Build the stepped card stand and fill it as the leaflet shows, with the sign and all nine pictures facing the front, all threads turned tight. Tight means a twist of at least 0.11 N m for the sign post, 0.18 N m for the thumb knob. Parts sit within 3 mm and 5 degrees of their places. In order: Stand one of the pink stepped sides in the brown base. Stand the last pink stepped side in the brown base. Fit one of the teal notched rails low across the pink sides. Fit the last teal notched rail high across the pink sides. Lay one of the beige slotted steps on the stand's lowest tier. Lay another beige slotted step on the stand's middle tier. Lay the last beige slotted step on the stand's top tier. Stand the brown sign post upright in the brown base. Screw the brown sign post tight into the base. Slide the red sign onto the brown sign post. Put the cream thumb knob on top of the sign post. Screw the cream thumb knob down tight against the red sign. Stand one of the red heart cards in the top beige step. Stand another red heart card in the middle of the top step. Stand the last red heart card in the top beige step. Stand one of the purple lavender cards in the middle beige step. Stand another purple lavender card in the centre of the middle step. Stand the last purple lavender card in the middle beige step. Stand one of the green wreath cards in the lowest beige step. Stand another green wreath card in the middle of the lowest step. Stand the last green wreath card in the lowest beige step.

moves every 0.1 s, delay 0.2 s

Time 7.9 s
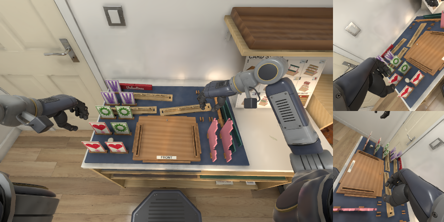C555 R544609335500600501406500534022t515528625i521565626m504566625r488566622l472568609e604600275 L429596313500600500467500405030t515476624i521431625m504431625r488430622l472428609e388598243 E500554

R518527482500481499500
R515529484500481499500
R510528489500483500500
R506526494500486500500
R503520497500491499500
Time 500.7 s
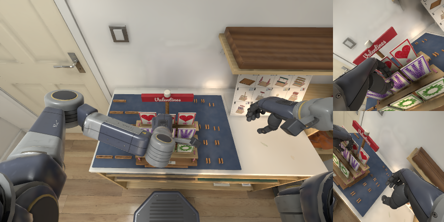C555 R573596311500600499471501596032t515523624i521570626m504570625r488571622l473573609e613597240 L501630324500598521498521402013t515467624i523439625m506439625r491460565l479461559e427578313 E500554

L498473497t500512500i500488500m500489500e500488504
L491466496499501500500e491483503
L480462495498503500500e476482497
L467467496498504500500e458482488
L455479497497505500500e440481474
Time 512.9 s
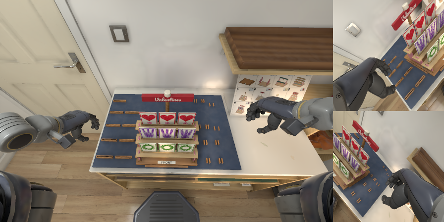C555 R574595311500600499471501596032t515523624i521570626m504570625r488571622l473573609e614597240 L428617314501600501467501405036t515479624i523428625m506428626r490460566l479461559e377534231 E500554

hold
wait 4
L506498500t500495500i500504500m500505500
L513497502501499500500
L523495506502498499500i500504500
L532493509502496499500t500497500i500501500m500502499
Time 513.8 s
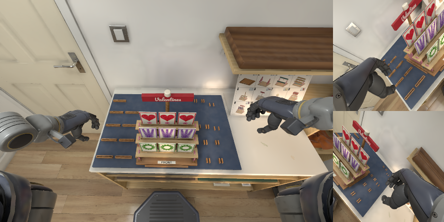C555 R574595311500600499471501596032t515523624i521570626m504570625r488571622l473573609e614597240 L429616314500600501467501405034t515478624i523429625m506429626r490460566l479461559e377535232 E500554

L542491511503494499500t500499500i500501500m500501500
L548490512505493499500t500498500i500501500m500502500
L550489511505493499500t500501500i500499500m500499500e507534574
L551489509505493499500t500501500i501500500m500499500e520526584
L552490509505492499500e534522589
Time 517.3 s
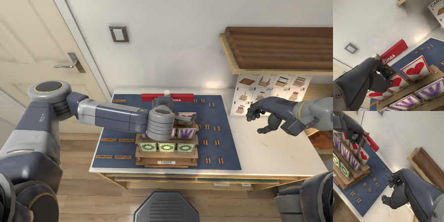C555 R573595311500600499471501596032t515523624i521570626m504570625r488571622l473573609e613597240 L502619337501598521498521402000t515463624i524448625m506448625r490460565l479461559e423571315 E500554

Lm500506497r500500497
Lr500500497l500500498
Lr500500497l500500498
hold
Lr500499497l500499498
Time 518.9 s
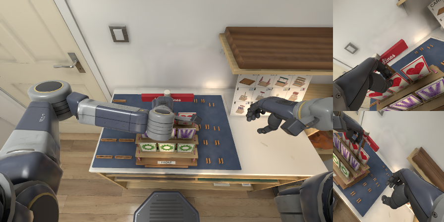C555 R573595311500600499471501596032t515523624i521570626m504570625r488571622l473573609e613597240 L502619337501598521498521402000t515462624i523448625m506448625r490457556l478458551e423571315 E500554

L499500499
Lt501493498i500503499m500504498
Lt500498499i500501499m500501499
Lt500501500i500499500m500499500
Lt500502500i500498500m500498500
Lt500503500i500497500m500497500
Lt500504500i500495500m500496500
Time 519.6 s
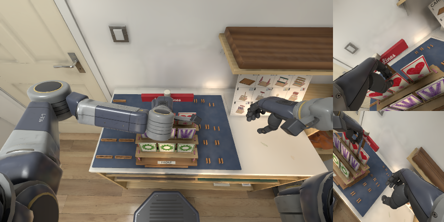C555 R573595311500600499471501596032t515523624i521570626m504570625r488571622l473573609e613597240 L501619337501598521498521402001t515463624i524447625m507447625r490457556l478458551e423571315 E500554

Lt500503500i500494500m500494500r500501502l500501501
Lt500501500m500495500r500500504l500500503
Lr500501504l500501504
Lr500503504l501503504
Lr500503504l501502504
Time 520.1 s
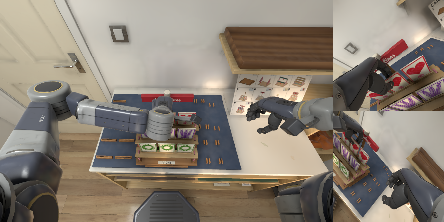C555 R573595311500600499471501596032t515523624i521570626m504570625r488571622l473573609e613597240 L501619337501598521498521402012t515467624i523440625m507441625r490457558l478459552e423571315 E500554

Lr500501505l501501504
Ll501500502
L499498499r500500502l500500502
L499493498r500500501l500500501
L499487497t500505500i500494500m500495500e501492502
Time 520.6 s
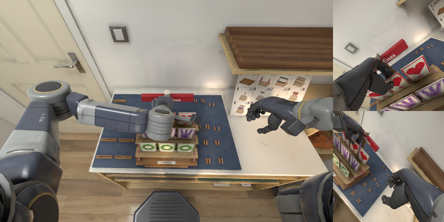C555 R573595311500600499471501596032t515523624i521570626m504570625r488571622l473573609e613597240 L501619337501598521498521402012t515467624i524440625m507439625r490460565l479461559e423571315 E500554

L500478493t500507500i500493500m500493500e502487504
L500474487
L499490474
L498511464
L498528470e510516499
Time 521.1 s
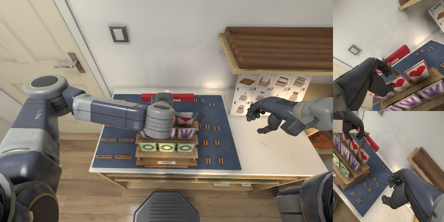C555 R573596311500600499471501596032t515523624i521570626m504570625r488571622l473573609e613597240 L501611334501598521498521402025t515473624i524433625m507433625r490460566l479461560e424567316 E500554

L499536484e506516497
L499532495e501512497
L499524501
L499517503
L499512502
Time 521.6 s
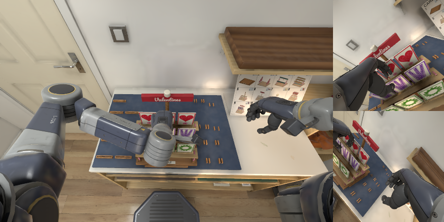C555 R573596311500600499471501596032t515523624i521570626m504570625r488571622l473573609e613597240 L501624323501598521498521402026t515474624i524433625m507433625r490460566l479461560e428574315 E500554

L499506500
hold
hold
Lt500497500i500503500m500504500
Li500504500m500505500
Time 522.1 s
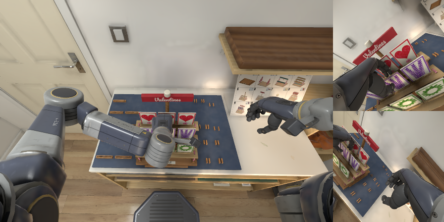C555 R573596311500600499471501596032t515523624i521570626m504570625r488571622l473573609e613597240 L501630324501598521498521402026t515474624i524433625m507433625r490460566l479461560e427577314 E500554

Lt500497500i500504500m500505500
Lt500497500i500504500m500505500
Li500504500m500505500
Lt500497500i500504500m500505500
Lt500497500i500504500m500505500
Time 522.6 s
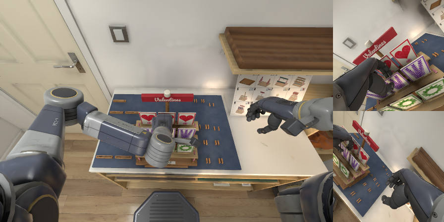C555 R573596311500600499471501596032t515523624i521570626m504570625r488571622l473573609e613597240 L501630324501598521498521402016t515470624i524438625m507440625r490460566l479461560e427577314 E500554

Li500504500m500505500
Lt500497500i500505500m500505500
Lt500497501i500505500m500504500
Lt500497501i500505500
Lt500496500i500504500
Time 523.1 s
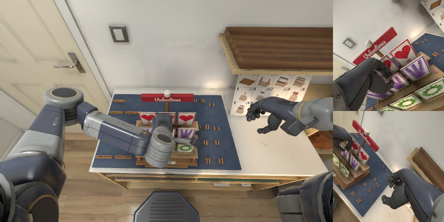C555 R573596311500600499471501596032t515523624i521570626m504570625r488571622l473573609e613597240 L501630324501598521498521402004t515466624i524445625m507447625r490460566l479461560e427577314 E500554

Lt500497499i500501499m499502499
Lt500493498i499502499m499504498r500500499l500500499
Lt501489496i499504498m499506497r500500497l501500497
Lt501489496m500506497
Lt501489496i499505498m500507497r500500497l501499497
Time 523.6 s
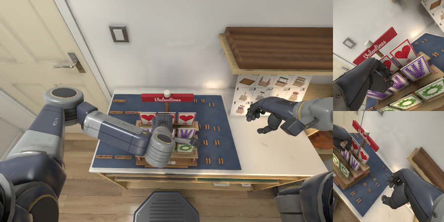C555 R573596311500600499471501596032t515523624i521570626m504570625r488571622l473573609e613597240 L501630324501598521498521402000t515463624i524448625m506449625r490460565l479461559e427577314 E500554

Lr500500497l501500497
Lr500500497l500500498
Lr500500497l500500498
hold
Lr500499497l500499498
hold
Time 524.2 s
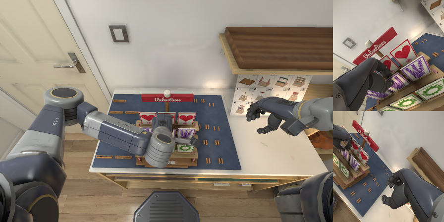C555 R573596311500600499471501596032t515523624i521570626m504570625r488571622l473573609e613597240 L501630324501598521498521402000t515463624i524449625m507449625r490460559l479461554e427577314 E500554

hold
Lr499499499l500499499
hold
hold
Lr500498499l500499499
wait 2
Lt500495498i499502499m499504498
Lt501500500i500501500m500501500r500501500l500500501
Lt500501500i500498500m500498500
Lt500502500i500497500m500497500
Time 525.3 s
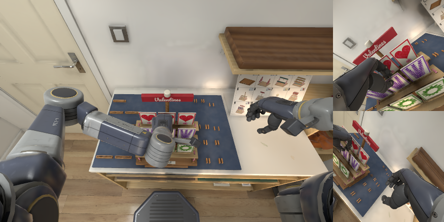C555 R573596311500600499471501596032t515523624i521570626m504570625r488571622l473573609e613597240 L501630324501598521498521402000t515464624i524449625m507449626r490457556l478458551e427577314 E500554

Lt500503500i500496500m500496500
Lt500505500i500493500m500491500r500501502l501501502
Lt500502500r500503503l500501503
Li500496500m500495500r500501506l501502505
Lt500499500l500501503
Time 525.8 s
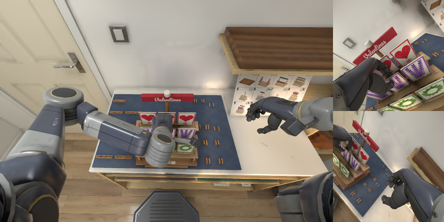C555 R573596311500600499471501596032t515523624i521570626m504570625r488571622l473573609e613597240 L501630324501598521498521402011t515468624i524442625m507441626r490459557l478459553e427577314 E500554

Lr500500503
Lr500500502l500500502
Lr500500502
Lr500500502
Lr500500502l501500501
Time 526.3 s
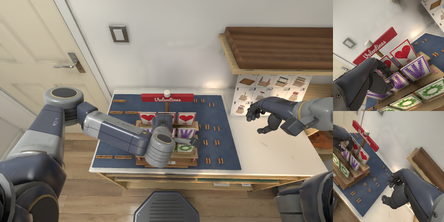C555 R573596311500600499471501596032t515523624i521570626m504570625r488571622l473573609e613597240 L501630324501598521498521402013t515468624i524440625m507439626r490460563l478460557e427577314 E500554

hold
L499497499
L499492498l500501501
L498483498t500508500i500491500m500492499
L498473497t500511500i500488500m500489499e499487504
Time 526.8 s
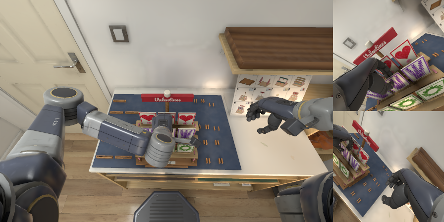C555 R573596311500600499471501596032t515523624i521570626m504570625r488571622l473573609e613597240 L501629324501598521498521402013t515468624i524440625m507439626r490460566l479460559e427576314 E500554

L492466496499501500500e491482503
L481462495498503500500e477480497
L467468496497504500500e457481487
L455480496497506500500e440481473
Re502497499 L449492497496507501500e429484457
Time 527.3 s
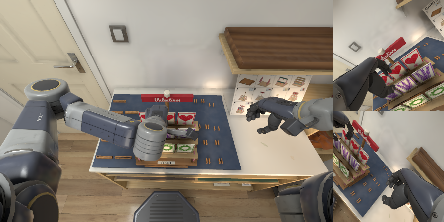C555 R573596311500600499471501596032t515523624i521570626m504570625r488571622l473573609e613597240 L495612323502598519495519402035t515478624i524428625m507428625r490460566l478461560e422569315 E500554

L447501497495507501500e429486441
L448505497495507500500e434484427
L448506497495507501500e443481418
L448506497495508501500e458474414
L449507497495508501500e473469418
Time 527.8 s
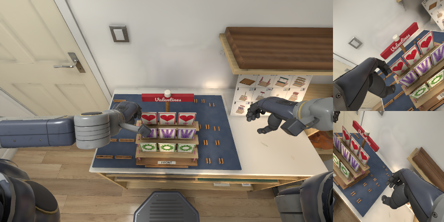C555 R574595311500600499471501596032t515523624i521570626m504570625r488571622l473573609e614597239 L468611321502599510482511402036t515479624i524428625m507428625r490460566l478461560e387560288 E500554

L449506496496507501500e486463426
L449504494496506501500
L453504491497504501500
L461506488499503500500
L471506487e508487468
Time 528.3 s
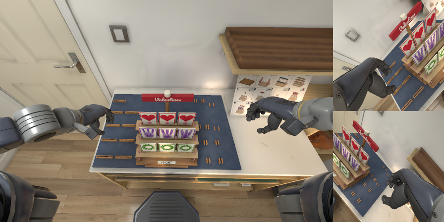C555 R574596311500600499471501596032t515523624i521570626m504570625r488571622l473573609e614597240 L440614319500600502469502405036t515479624i524428625m507428625r490460566l478461560e374542247 E500554

L482504490e505495479
L491502494e503497490
Le501498497
hold
L500500499
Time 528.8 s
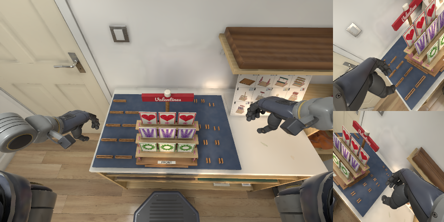C555 R574595311500600499471501596032t515523624i521570626m504570625r488571622l473573609e614597240 L428617314501600501468501405036t515479624i524428625m507428625r490460566l478461560e377534231 E500554

hold
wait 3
L501499499
L502500498
L501500498
hold
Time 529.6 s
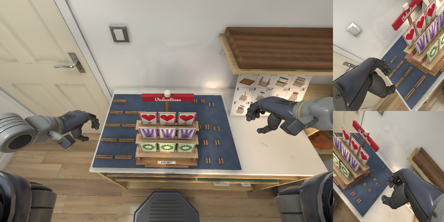C555 R574596311500600499471501596032t515523624i521570626m504570625r488571622l473573609e614597240 L428617314501600501468501405036t515479624i524428625m507428625r490460566l478461560e377534231 E500554

L500499499
hold
hold
hold
hold
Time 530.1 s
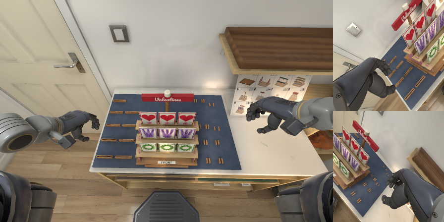C555 R574596311500600499471501596032t515523624i521570626m504570625r488571622l473573609e614597240 L429617314501600501468501405036t515479624i524428625m507428625r490460566l478461560e377534231 E500554

hold
hold
hold
hold
hold
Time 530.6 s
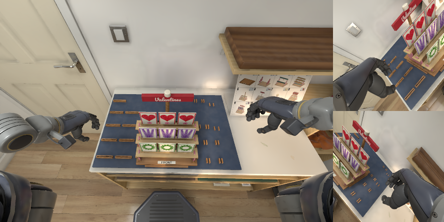C555 R574596311500600499471501596032t515523624i521570626m504570625r488571622l473573609e614597240 L429617314501600501468501405036t515479624i524428625m507428625r490460566l478461560e377534231 E500554

done
